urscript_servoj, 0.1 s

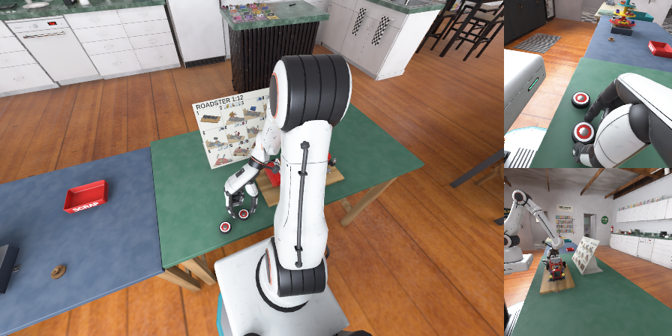R joints 18 21 129 12 80 -138, 328 28 22, -46 7 -88, 15 99 0, 26, tips 21 33 177, 22 100 179, 9 61 105, -14 57 94, -31 55 85. Torso joints 524. Base. Camera 10 127 733, 56 -24 -79, -39 -92 0
servoj([0.3146, 0.3742, 2.2433, 0.2118, 1.4035, -2.4037])
rq_move(206)
set_thumb([0.021, 0.033, 0.177])
set_index([0.022, 0.100, 0.179])
set_middle([0.009, 0.061, 0.105])
set_ring([-0.014, 0.057, 0.094])
set_little([-0.031, 0.055, 0.085])
set_torso([0.524])
set_base([0.000, 0.000, 0.0000])

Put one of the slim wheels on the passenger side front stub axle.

rq_move(234)
set_thumb([0.022, 0.040, 0.176])
set_index([0.023, 0.092, 0.177])
set_middle([0.009, 0.061, 0.103])
set_ring([-0.014, 0.057, 0.092])
set_little([-0.030, 0.055, 0.083])
